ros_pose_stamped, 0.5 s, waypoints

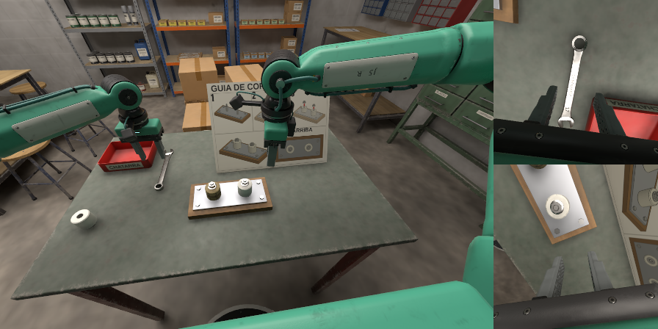R 490 -123 162, 0 0 -100, 98 -21 0, 34. L 620 235 93, 0 0 -100, 1 100 0, 52. Base. Camera 137 -10 493, 70 -10 -70, -13 -99 0
right_pose: {position: {x: 0.4899, y: -0.1233, z: 0.1624}, orientation: {x: -0.778, y: -0.628, z: 0.001, w: 0.001}}
right_gripper: {position: 0.0341}
left_pose: {position: {x: 0.6197, y: 0.2347, z: 0.0933}, orientation: {x: 0.007, y: 1.000, z: -0.002, w: 0.001}}
left_gripper: {position: 0.0518}
base: {forward: 0.0000, left: 0.0000, turn_left: 0.000}

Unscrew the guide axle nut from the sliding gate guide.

right_pose: {position: {x: 0.5132, y: -0.0686, z: 0.1383}, orientation: {x: -0.954, y: -0.301, z: 0.001, w: 0.004}}
left_pose: {position: {x: 0.6226, y: 0.2365, z: 0.0926}, orientation: {x: 0.007, y: 1.000, z: -0.001, w: 0.004}}
